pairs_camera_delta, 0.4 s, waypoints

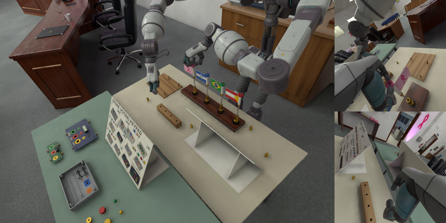R -65 -134 1203, 14 66 73, -14 75 -65, 19, tips 25 31 133, 25 86 136, 9 54 93. L 167 -292 1254, 10 67 74, 99 -15 1, 10, tips 25 -36 134, 26 -77 135, 9 -55 81. Base. Camera 1017, -14 -67 -73

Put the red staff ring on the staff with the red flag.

R: position x=+0 y=+0 z=+0 grip=+1 thumb thumb_x=+0 thumb_y=+0 thumb_z=+0 index index_x=+0 index_y=+0 index_z=+0 middle middle_x=+0 middle_y=+0 middle_z=+0 | L: position x=+3 y=+10 z=+10 grip=-10 thumb thumb_x=+1 thumb_y=-4 thumb_z=-1 index index_x=+1 index_y=+3 index_z=-1 middle middle_x=+0 middle_y=+0 middle_z=+0 | base forward=+0 left=+0 turn_left=+0.0
